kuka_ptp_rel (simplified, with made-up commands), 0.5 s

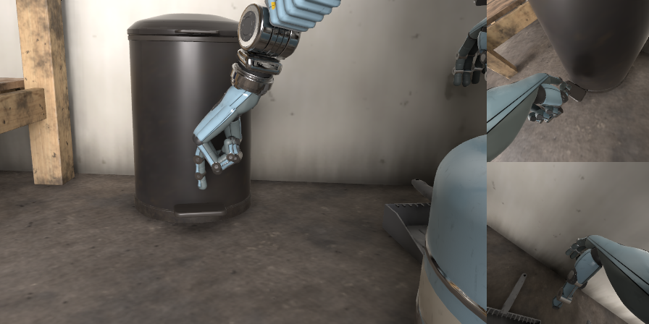R joints 25 14 -45 102 -41 -62 64, 498 10 276, 0 0 -100, 100 0 0, 108, tips 16 23 126, 25 155 127, 7 155 127, -11 156 122, -28 156 103. L joints 8 9 33 76 12 -37 53, 330 455 126, 11 -48 -87, -23 -86 44, 0, tips 34 -119 86, 32 -167 127, 6 -62 69, -10 -58 62, -22 -58 57. Torso joints 18. Camera -400 402 336, 97 5 -25, 6 -100 2

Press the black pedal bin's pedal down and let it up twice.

R: PTP_REL {A1 0.08, A2 -0.07, A3 0.00, A4 -0.14, A5 0.01, A6 -0.06, A7 -0.04}
L: PTP_REL {A1 6.21, A2 3.07, A3 -0.62, A4 -17.32, A5 1.49, A6 10.44, A7 -1.87}
